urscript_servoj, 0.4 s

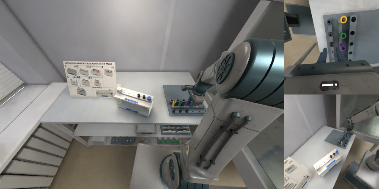R joints -5 10 -20 122 5 48 62, 438 -88 120, 0 0 -100, 99 17 0, 31. Torso joints 480. Base. Camera 2 163 641, 66 12 -74, 17 -98 0
servoj([-0.0937, 0.1814, -0.3563, 2.1287, 0.0881, 0.8447, 1.0828])
rq_move(184)
set_torso([0.480])
set_base([0.000, 0.000, 0.0000])

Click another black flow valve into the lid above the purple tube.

servoj([-0.0784, 0.1973, -0.3624, 2.1317, 0.0932, 0.8252, 1.0595])
set_base([0.000, 0.000, 0.0002])
